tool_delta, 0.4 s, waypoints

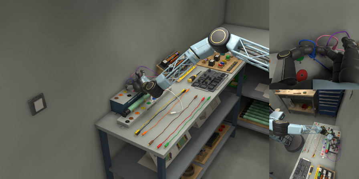R -83 979 1688, -50 26 83, 82 -16 55, 3, tips 0 -15 156, 30 97 175, 0 12 159, -30 99 175. Base. Camera 1099, -4 52 85, 100 7 0

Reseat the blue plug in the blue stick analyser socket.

R500501500500500500497t500513492i500501499m500475484r500501498 B500500500
